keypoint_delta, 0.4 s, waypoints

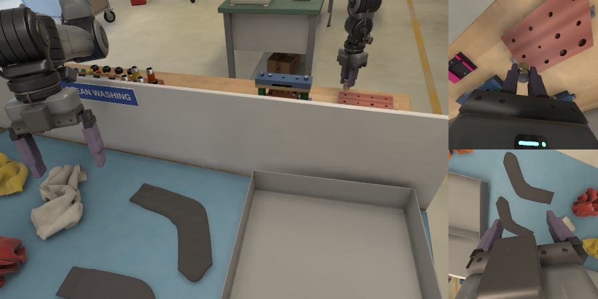R -300 341 376, 4 97 -24, -99 0 -16, 94. L 410 616 1026, 1 100 0, 47 0 -88, 24. Base. Camera 727, -6 66 75, 100 9 0

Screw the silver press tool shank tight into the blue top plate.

R500500500 L454436505494501527503501473 B500500500
